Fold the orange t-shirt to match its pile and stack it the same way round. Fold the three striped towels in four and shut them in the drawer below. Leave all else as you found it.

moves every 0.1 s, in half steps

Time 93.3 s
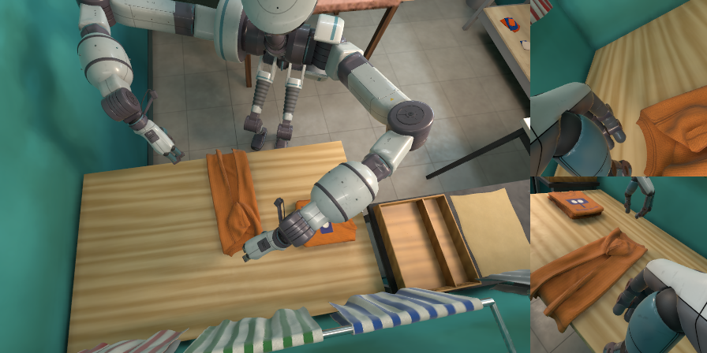C572 R418719353513597521551512415042t521527653i529589655m506589655e353657467 L501728259500600499587500549027t521466653i530419654m506418655e612651340

R467490525510528492500e497508544
R469492526510528492500e497510544
R471494526511530489500e497514544
R475494524511530489500e497516544
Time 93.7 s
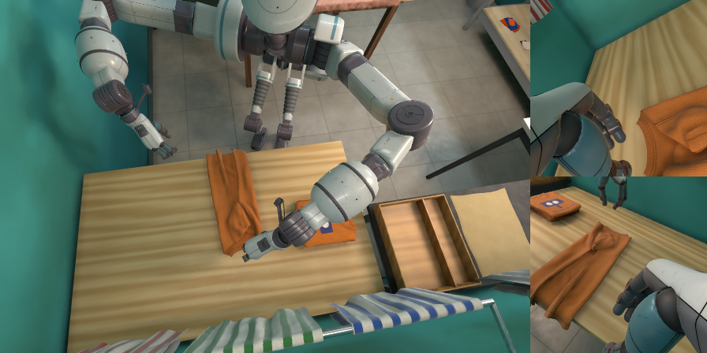C572 R412717359524594524533515407042t521527653i529589655m506589655e352660476 L501728259500600499587501549027t521466653i530419654m506418655e612651340

R477496524510530488500e498518541
R479494525510530488500e498524541
R481496524512530487500e498528539
R483500523512530485500e499528539
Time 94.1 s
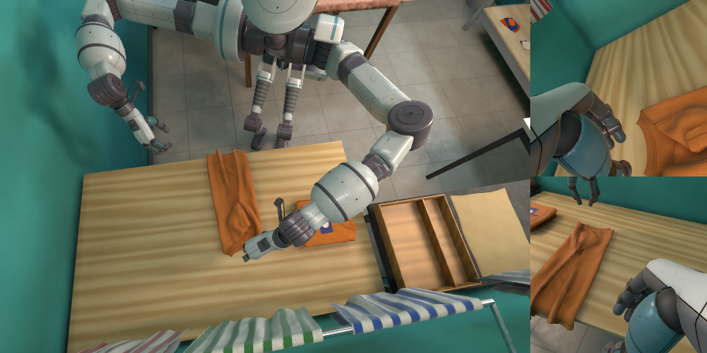C572 R409716364537589524515520403042t521527653i529589655m506589655e352665484 L501728259500600499587501549027t521466653i530419654m506418655e612651340

R485500518512530485500e499530537
R491500516511530483500e500530530
R493502515513528482500e499536526
R497504514513526482500e499540526
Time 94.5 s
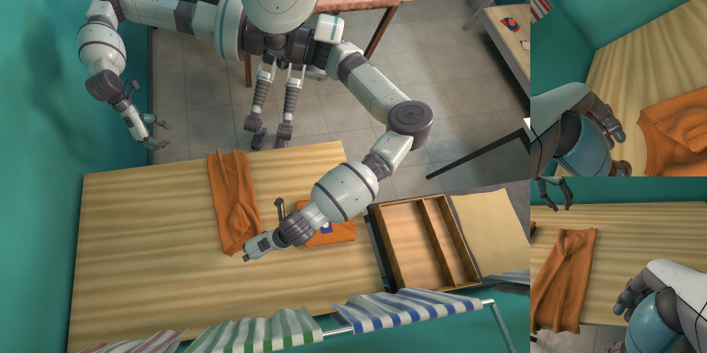C572 R408716367553582522498527404042t521527653i529589655m506589655e351672491 L501728259500600499587501549027t521466653i530419654m506418655e612651340

R497506510511526483500e501542519
R498508505509524484500e500548517
R496506501509522484500
R492512496507518485500
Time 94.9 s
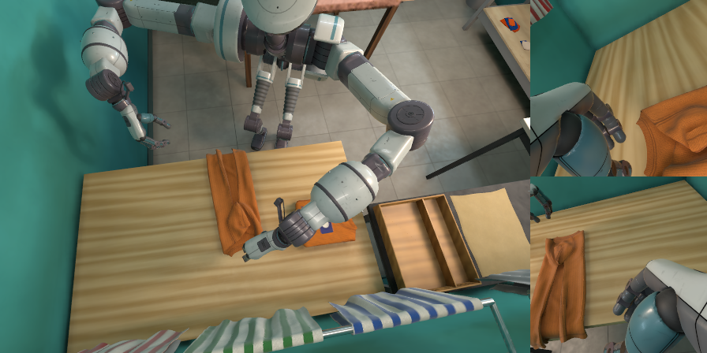C572 R407717368565574517486535407042t521527653i529589655m506589655e351681495 L501728259500600499587501549027t521466653i530419654m506418655e612651340

R486514490502516489500e501558504 Le500500500
R481518484499512492500e501570497
R478522476495508493500e502576489
R476526470494506496500e503570480
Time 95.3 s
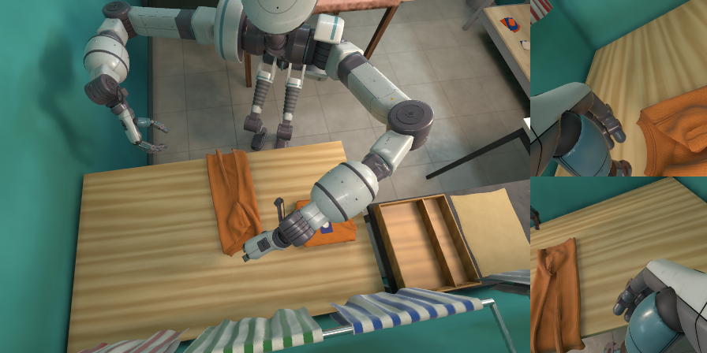C572 R404720364571570511481535408042t521527653i529589655m506589655e351694494 L501727259500600499587501549027t521466653i530419654m506418655e612651340

R477532466493502498500e504570477
R476534460490500502500e506572470
R479534455489498504500
R484536451489496506500
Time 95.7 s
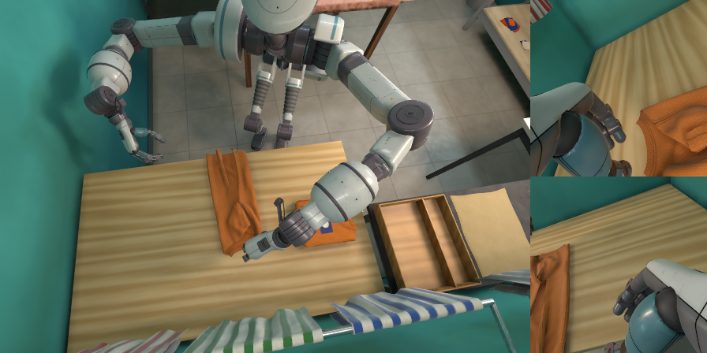C572 R399727355570571507481528406042t521527653i529589655m506589655e353708488 L501728259500600499587500549027t521466653i530419654m506418655e612651340

R492534445489494506500
R500534442489492506500e509556445
R506532440490492508500e510548441
R511528438490492508500e511542438
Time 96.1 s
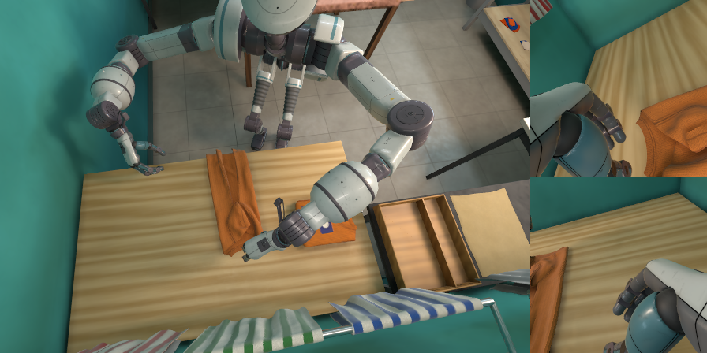C572 R399734343567574506485521403042t521527653i529589655m506589655e355720477 L501728259500600499587500549027t521466653i530419654m506418655e612651340

R516526434491492510500e513540433
R520524433491490510500e514534429
R526520433492488512500e515528426
R532516431492488512500e517524425
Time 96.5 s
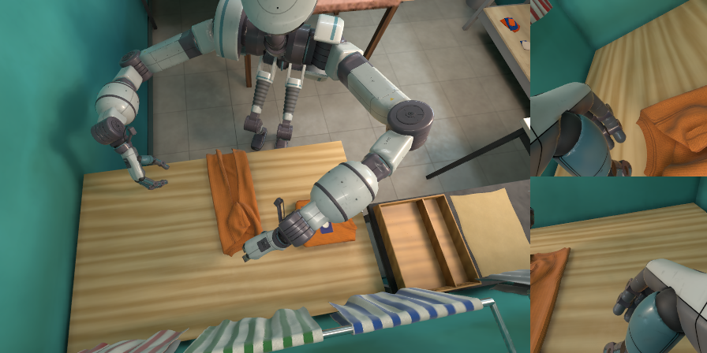C572 R403738330561579507492515402042t521527653i529589655m506589655e358727462 L501728259500600499587500549027t521466653i530419654m506418655e612651340

R536510431492488512500e518518423
R539508432492488514500e519512420
R541504433492488514500e520506422
R543500433493488515500e521502424
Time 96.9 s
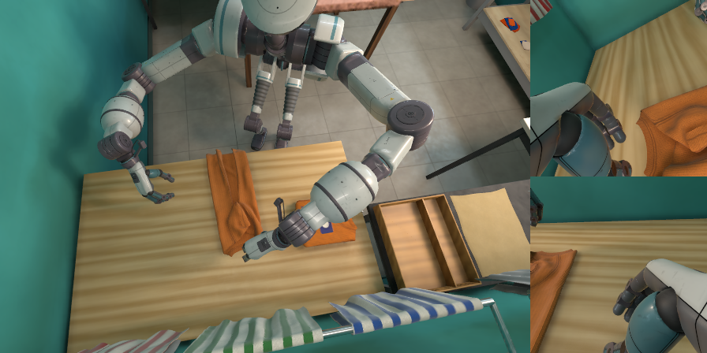C572 R411740316554584508500510401042t521527653i529589655m506589655e362730446 L501728259500600499587500549027t521466653i530419654m506418655e612651340

R544498435493488515500e521498424
R545494436491486516500e521494426
R546492440491486516500e523490430
R545488443492488518500e524486431
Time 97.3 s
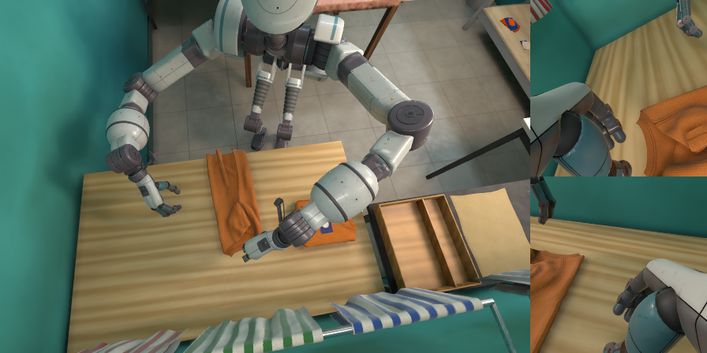C572 R419739304543590509508506401042t521527653i529589655m506589655e366729431 L501728259500600499587500549027t521466653i530419654m506418655e612651340

R546488445494488517500e524482433
R544484447493488515500e523478436
R543482450493488515500e524478438
R542482452494490517500e523476442
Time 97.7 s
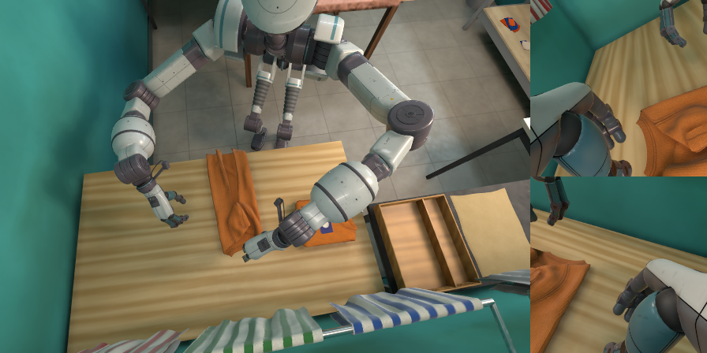C572 R428736293532594508516503401042t521527653i529589655m506589655e371725418 L501728259500600499587500549027t521466653i530419654m506418655e612651340

R541482455494490517500e522474445
R538478458494490517500e522472449
R535478461493490515500e521474454
R534478464493492515500e521474458
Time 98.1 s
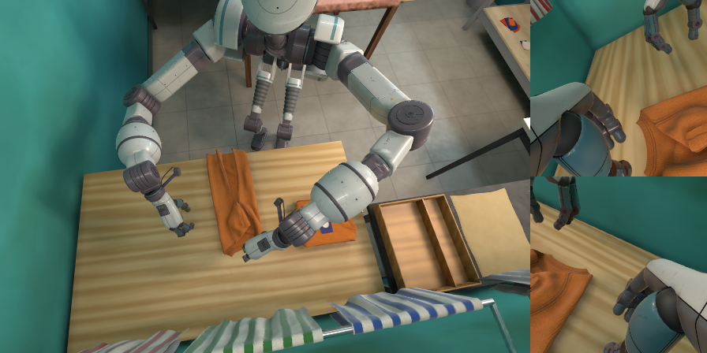C572 R435732285521598506523501403042t521527653i529589655m506589655e376720407 L501728259500600499587500549027t521466653i530419654m506418655e612651340

R533482468495492515500e520474461
R529480470495492515500e520474463
R526480473494494513500e519474465
R525480476494494513500e517478472
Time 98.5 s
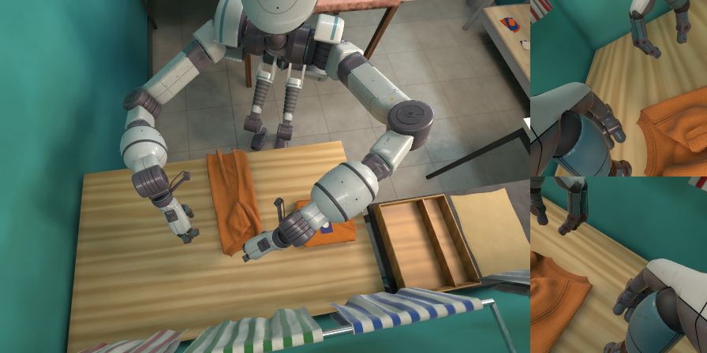C572 R440729279511599504527500404042t521527653i529589655m506589655e380714399 L501728259500600499587500549027t521466653i530419654m506418655e612651340

R522482479495494510500e516480475
R520484480497494510500e516480475
R515486482497496510500e512482481
R516488486496496508500e511484483
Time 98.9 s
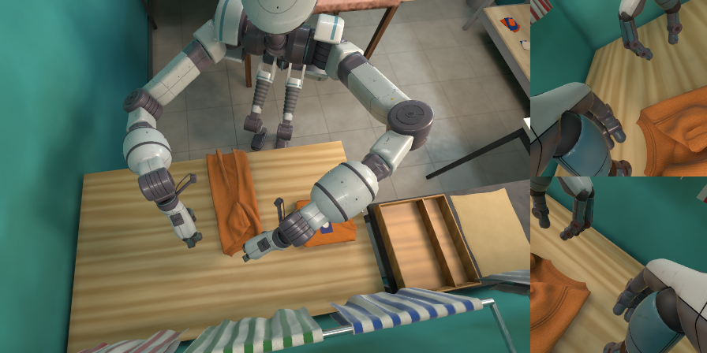C572 R444726275504600502531500405042t521527653i529589655m506589655e384710394 L501728259500600499587500549027t521466653i530419654m506418655e612651340

R513490489496498506500
R510492492498498505500
R506494493500498504500
R504494494
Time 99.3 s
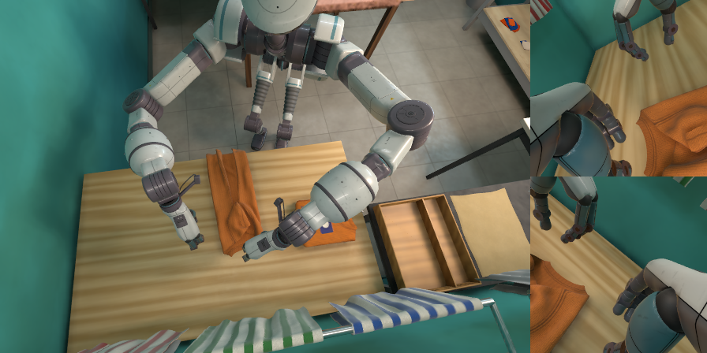C572 R445724273500600501532500405042t521527653i529589655m506589655e385708392 L501728259500600499587500549027t521466653i530419654m506418655e612651340

R503498497499500503500
hold
hold
hold
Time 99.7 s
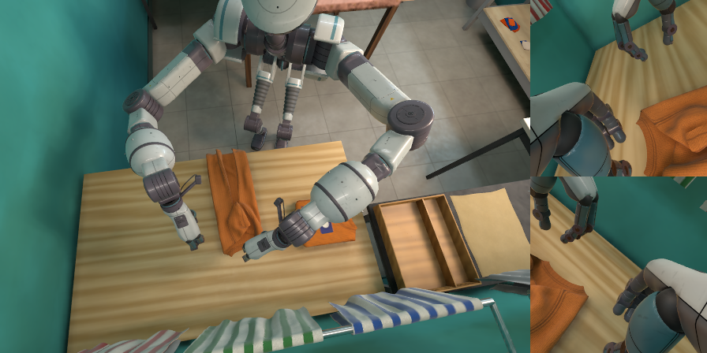C572 R446724273500600500532500405042t521527653i529589655m506589655e386708391 L501728259500600499587500549027t521466653i530419654m506418655e612651340

R500500500 L494502502500492500500t500503500i500497500m500497499e498496501
L489502506500486500500t500507500i500493500m500493499e498496501
L480504510500478500500t500508500i500492500m500492500e494490502
L476504511500474500500i500494500e492490501
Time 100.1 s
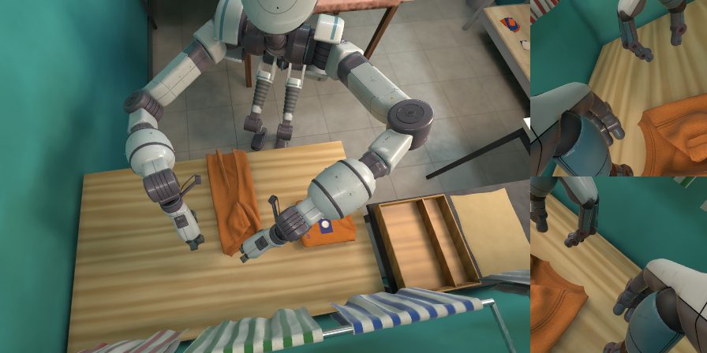C572 R446724273500600500532500405042t521527653i529589655m506589655e386708391 L499728260500600500581501559041t521473653i530412654m506411654e611650340

L474504512500472500500e487490499
L474506512500472500500e487492499
L474506512500472500500e485500495
L474506512500470500500e485502495
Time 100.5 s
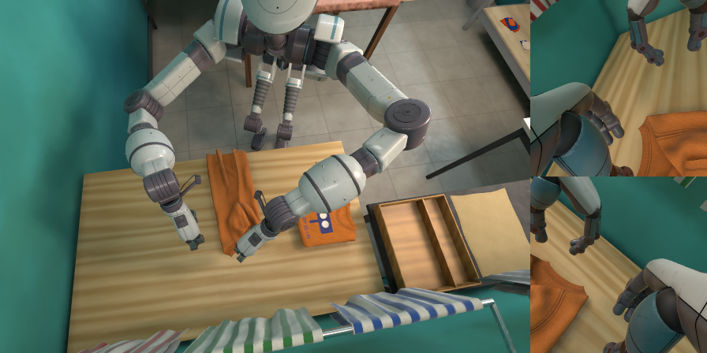C572 R446724273500600500532500405042t521527653i529589655m506589655e386708391 L494729262500600500568500573043t521474653i530410654m506410655e608649340

L474504512500470500500e485508493
L474504512497472499500
L480504510497478499500
L486500507497484499500
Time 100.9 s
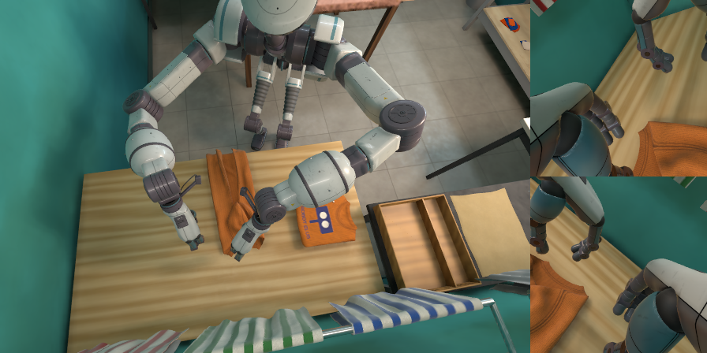C572 R446724273500600500532500405042t521527653i529589655m506589655e386708391 L489730264500600499554501584044t521474653i530410654m506410655e604649339

L493502505500490500500
hold
hold
hold
hold
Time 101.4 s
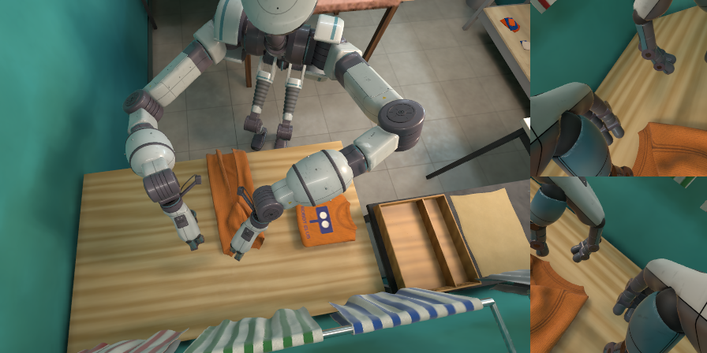C572 R446724273500600500532500405042t521527653i529589655m506589655e386708391 L489730265500600499551501586044t521474653i530410654m506410655e603648338

B500499501
B500495505
B500488510
B500482516
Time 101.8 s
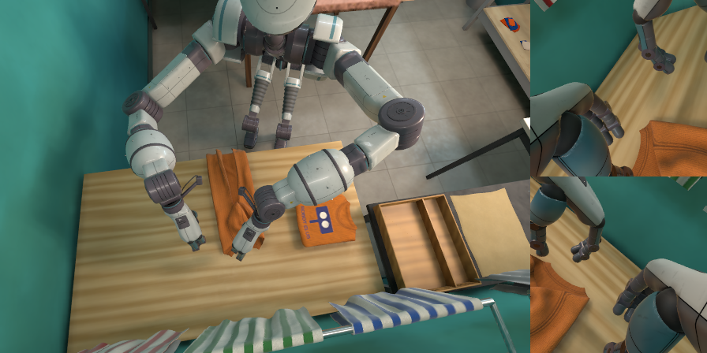C572 R447724272499600500534500406042t521527653i529589655m506589655e385708390 L490730265500600499550501587044t521474653i530410654m506410655e603648340

B500476520
B500471525
B500467528
B500464532
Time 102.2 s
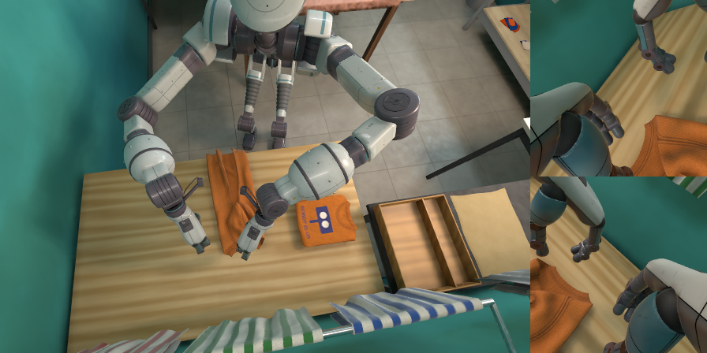C572 R451724270500600500541500409042t521527653i529589655m506589655e381708383 L494730266500600499544501590044t521474653i530410654m506410655e602648348

B500462533
B500462534
B500462533
B500464532
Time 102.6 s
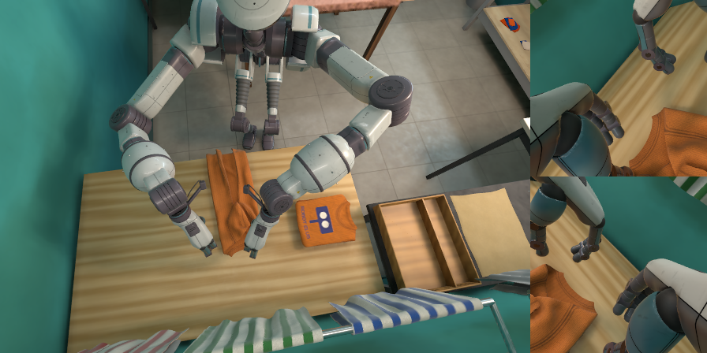C572 R456724267500600500549500413042t521527653i529589655m506589655e376708374 L500730267500600499535501594044t521474653i530410654m506410655e600648359

B500466529
B500470526
B500474522
B500480518
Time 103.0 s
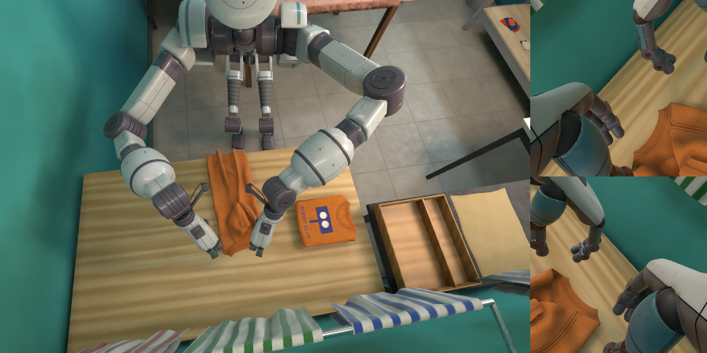C572 R460724266500600500555500416042t521527653i529589655m506589655e373708366 L504730268500600499528501596044t521474653i530410654m506410655e597648368

B500486513
B499492507
hold
L502500500
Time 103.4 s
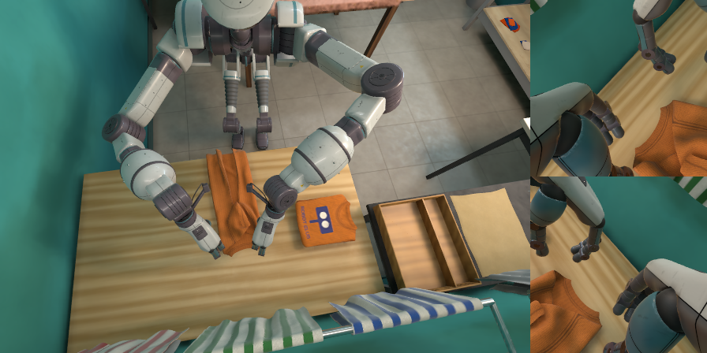C572 R461724265500600500556500417042t521527653i529589655m506589655e372708363 L505730269500600499527501596044t521474653i530410654m506410655e596648370

hold
hold
hold
hold
hold
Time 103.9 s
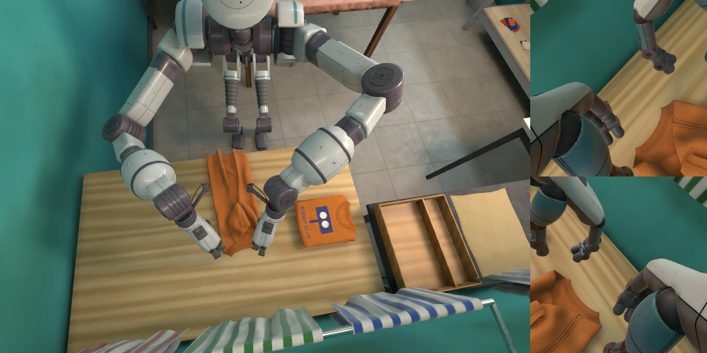C572 R461724265500600500556500417042t521527653i529589655m506589655e372708363 L505730269500600499527501596044t521474653i530410654m506410655e596648370

hold
R508510495t500499500m500501499 L498508498500496502500
R515520489500502498500 L496516496500492502500
R525532484502504496500i500501500m500501500 L496528496500490504500
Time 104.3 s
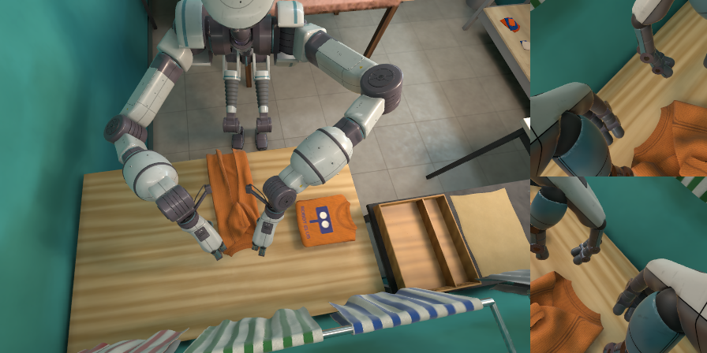C572 R463726264500600500556500417043t521526653i529590655m506590654e373709363 L505732269499600499523501597044t521474653i530410654m506410655e595649370

R526536480501504494500 L496532494499488506500
R525542482501504494500 L496534496499486506500
R523542484501504494500 L496532496499484506500e491512491
R517542487499504494500 L496534498501484506500e491512491
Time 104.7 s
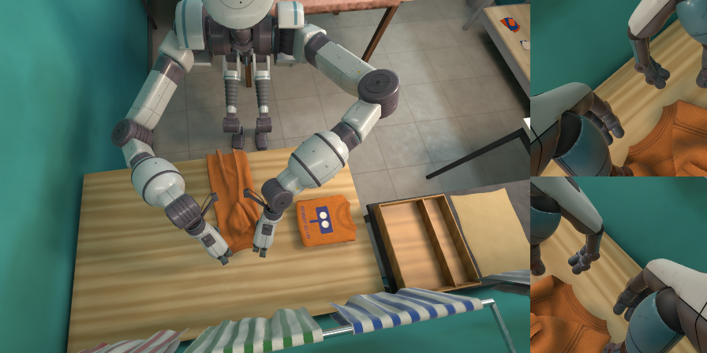C572 R469734261505600502553499415044t521526653i529590655m506590655e377714362 L504739268494600499513502599044t521474653i530410654m506410655e594652368

R515542489500504496500 L498534498501486506500e496510494
R511546493500504496500 L500534500498490504500
R508548495501504494500 L500534500498492502500
R502546498 L500534500
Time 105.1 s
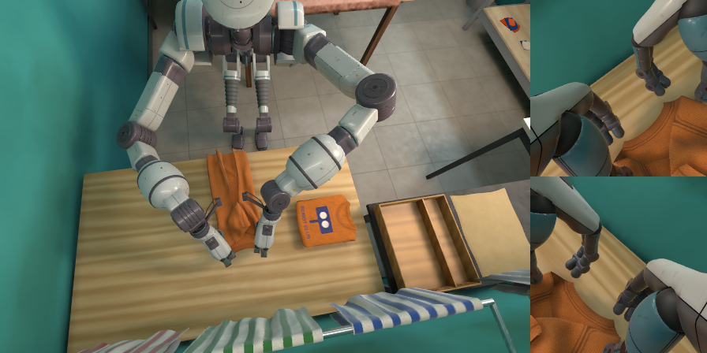C572 R471743259508600502551498414044t521526653i529590655m506590655e379718362 L503746268492600498506503600044t521474653i530410654m506410655e593654367

R500546500 L498532500
R500538500 L500526500
R500530500 L500520500
R500522500e496504502 L500516500
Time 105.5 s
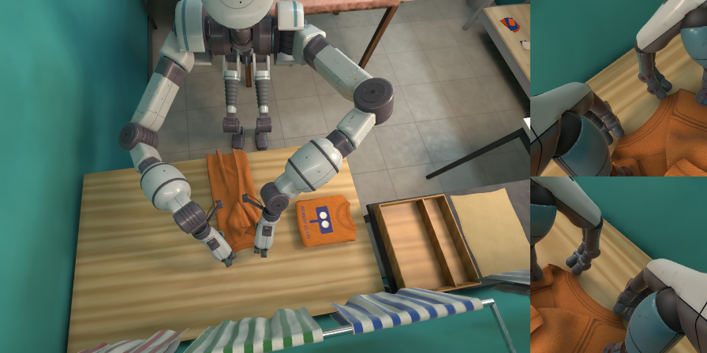C572 R471751259509600502551497414044t521526653i529590655m506590655e379723364 L503751267492600498506503600044t521474653i530410654m506410655e593658366

R500518502 L498516500
R500512500 L500514500e500502500
R500510500 L500510500e498502498
Lt501500500e498502498
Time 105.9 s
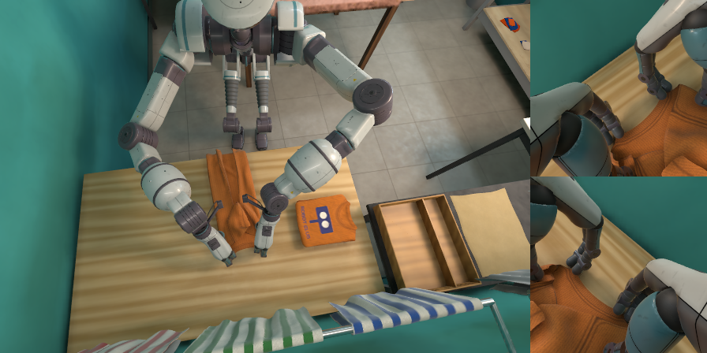C572 R471752259508600502551497414043t521527653i529590655m506590655e379723364 L503752268492600498506503600043t521473653i530410654m506410655e593659365

Rt500499501
L500508498t501501501
Rt500498501
Lt501502501
R502510498502500500500 L500508498502500502500
R502508498508500501500 L500508498508500503500
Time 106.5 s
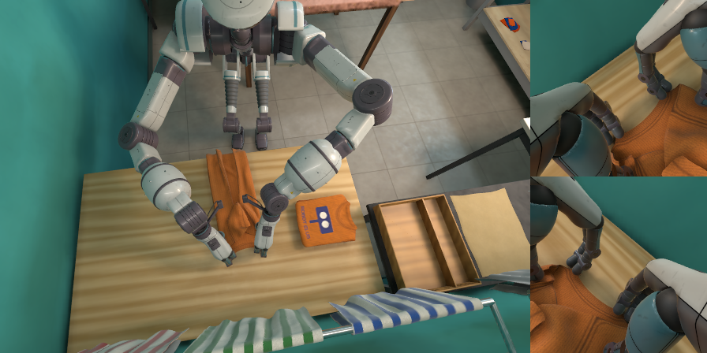C572 R471752259508600503551498414043t521527653i529590655m506590655e379723364 L503752268492600499506502600043t521474653i530410654m506410655e593659365

R502508496510500501500t501497500 L502508498510500503500
R500508498
hold
Ri501500499 L500506500
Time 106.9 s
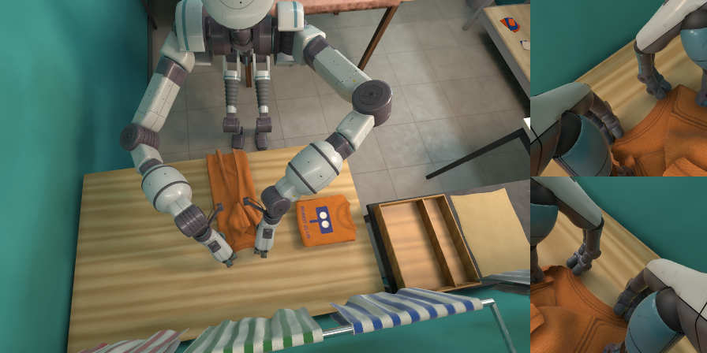C572 R471752259508599507551502414045t522525653i529590655m506590654e381722362 L503752267490599503506497600044t522474654i530410654m506410654e592659365

Lm499499500
Rt500501500i500497500m500499500 L500506500t500498500i500501500m499501500
R498506502t500505500i500496500m500495500 L500506502t500494500i500504500m500505500
R499506506 L499506506
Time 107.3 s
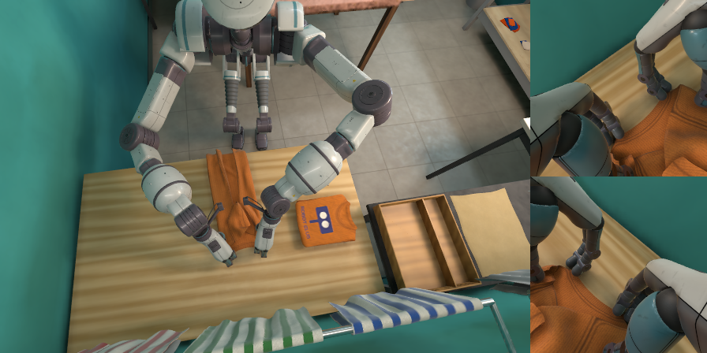C572 R471752260508599507551502414040t521527653i530587654m506588654e381722362 L503752268490599503506497600039t521472654i530412654m506413654e592659365

R497506508t500505500i500495500m500495500 L499506508t500494499i500504500m500505500
R499506506t500505500m500495500 L499506506t500494499i500504500m500505500e498494500
R499506506i500496500 L499506506i500504500m500505500
R499506506t501504500i500495500m500496500 L497504506i500504500m500505500
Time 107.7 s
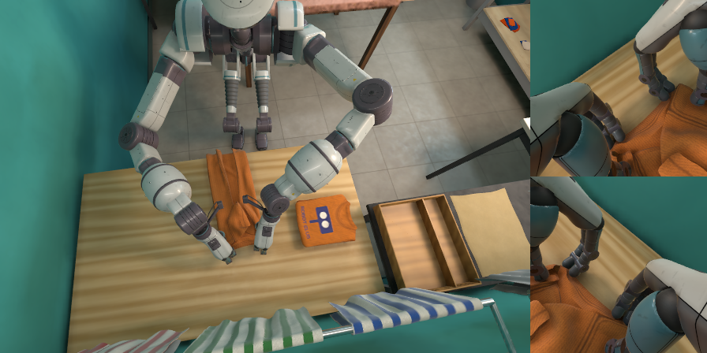C572 R470752261508599507551502414029t521532653i530583654m506582654e380722363 L503753269490599503506497600028t521466653i530417654m506419654e592658365

R497506508t501504500i500495500m500495500 L499506508t501497500i500504500m500505500
R499506508t501504500i500495500 L497504506i500504500m500505500
R499506508t501503500i500495500m500495500 L499504506t501498501i500505500m500505500
R499506508t501503500i500495500m500495500 L497504508t500498501i500505500m500505500
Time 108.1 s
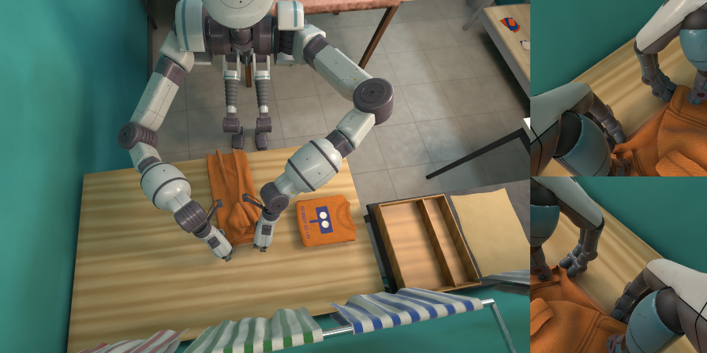C572 R470752263508599507551502414018t521538653i530576655m506577654e378722364 L502753271490599503506497600018t521462653i530422655m506425654e593658366

R499506508t501503500i500495500m500495500 L499504508t500497501i500505500m500505500
R499506506t500503501i500494500m500495500 L497506508t500496500i500505500m500505500
R498506504t500503501i500494500m500495500 Lt500496500i500505500m500505500
Rt500504501i500494500m500495500 Lt500495500i500506500m500505500
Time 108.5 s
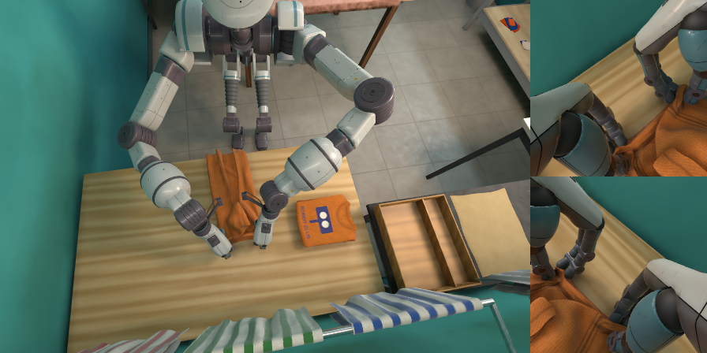C572 R470752264508599507551502414009t521542653i530570655m506571655e377723365 L502752272490599503506498600009t521458653i530427655m506430655e593658366

Rt501505500i500493500m500494500 Li500506500m500506500
Rt501506499i500493499m500494499 Lt501495500i500507500m500506500
Rt501507499i500492498m500494499 Lt501494499i500508499m500507499
Rt500502499m500494499 Lt501498500i500509499m500506499
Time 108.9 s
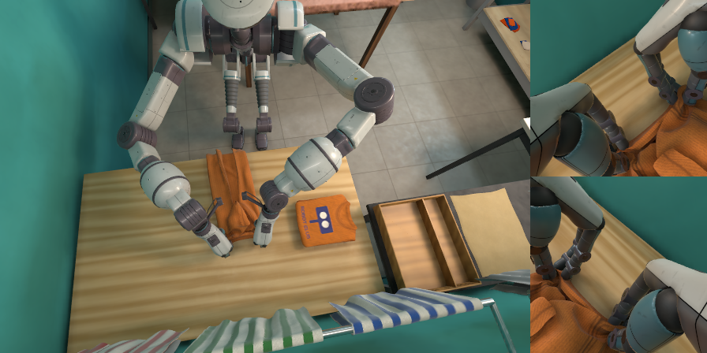C572 R470752264508599507551502414002t521543654i530566655m506566655e377723365 L502752272490599503506498600003t521457654i530432656m505435656e593658366

Ri500497499m500494499 Lt501494498i499506498m500503498
Rt501507499i499496499m500498499 Lt501487496i499509496m501505497
Rt501514497i499492498m500498498 Lt502480494i499512495m501507496
Rt502520494i499488495m500496496 Lt502479493i499513495m501508496
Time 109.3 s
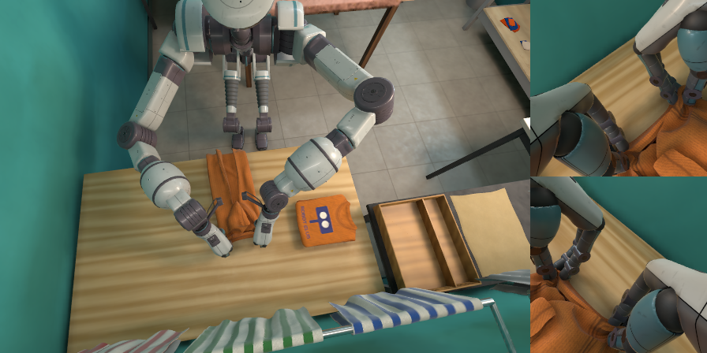C572 R470752264508599507551502414000t521544654i530565656m506565655e377723365 L502752272490599503506497600000t521456654i530434655m506436655e593658366

Rt502521493i499486494m500493496
hold
Ri499486495
R498504498 L500502500
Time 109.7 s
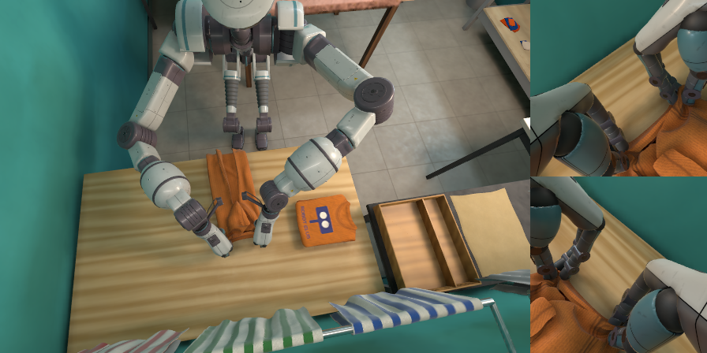C572 R470752264508599507551502414000t521545654i530565655m505565654e377723365 L502752272490599503506498600000t521456654i529435655m506436655e593658366

R498496498 L500494500t502480494
R498486498 L500484500
R498474500m501494498 L500474502
R498466504 L500468504e501480506
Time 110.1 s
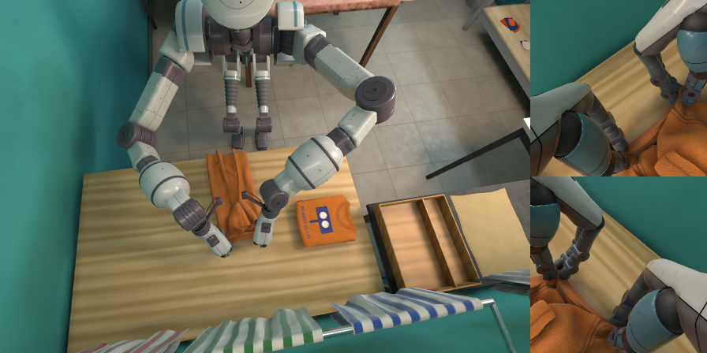C572 R470749264508599507551502414000t521545654i530564655m505564654e377722364 L502749272490599503506497600000t521455654i529434655m506436655e594657367

R499464506 L501466506e499476506
R499466506 L499466506
R497468506 L499468506
R499472506 L499470506
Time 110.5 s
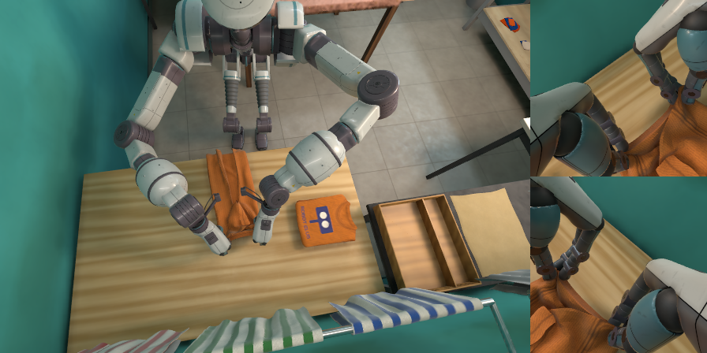C572 R469742265508599507551502414000t521545654i530564655m506564655e376719364 L501742274490599503506498600000t521455654i529434655m506436655e595653368

R499476506 L499476506
R499484506 L499486506
hold
L500498500
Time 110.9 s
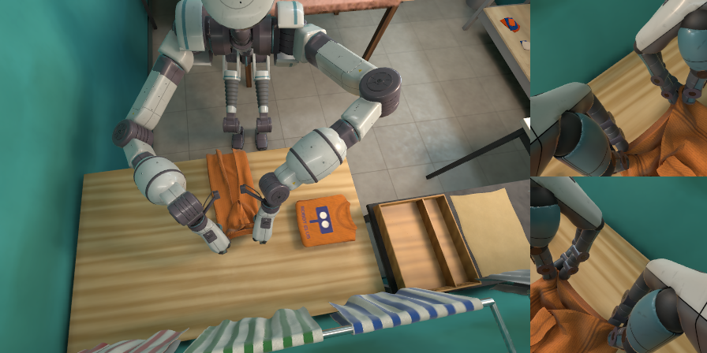C572 R469739266508599507551502414000t521545654i530564655m506564655e376718364 L501739275490599503506498600000t521455654i529434655m506436655e595651369

hold
L500500500
hold
hold
R498490504498500500500 L498490504498500498500
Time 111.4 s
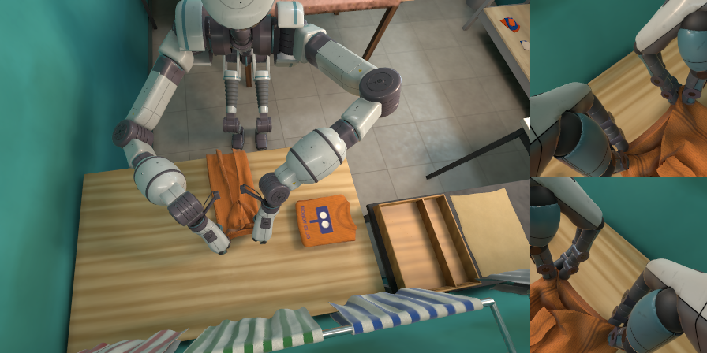C572 R469739266508599507551502414000t521545654i530564655m506564655e376718364 L501739275490599503506497600000t521455654i529434655m506436655e595651369

R497480510496500500500e484490505 L497480510494500499500e514502505
R494468519492500499500e475488510 L496468518492500499500e523508508
R494464527490500499500 L496464524492500499500
R492464529490500497500 L494464527490500497500
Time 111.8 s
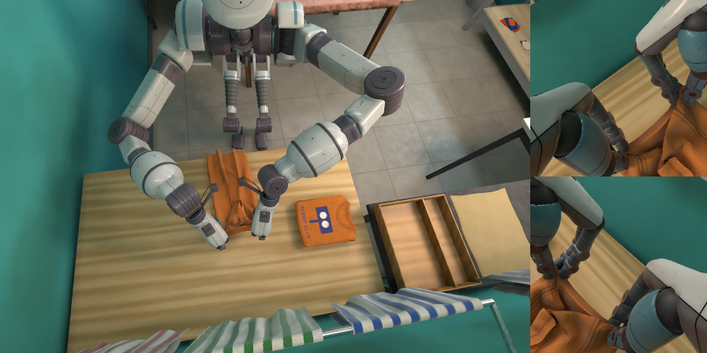C572 R468733270508600501551497414000t521545654i530564655m506564655e372716365 L500733278491600498506503600000t521455654i529434655m506436655e599651371

R492466529490500497500 L494466529490500497500
R490470529490500497500 L492470529490500497500
R493472533492500499500 L493470531490500497500
R493474535492500499500 L493474533492500497500
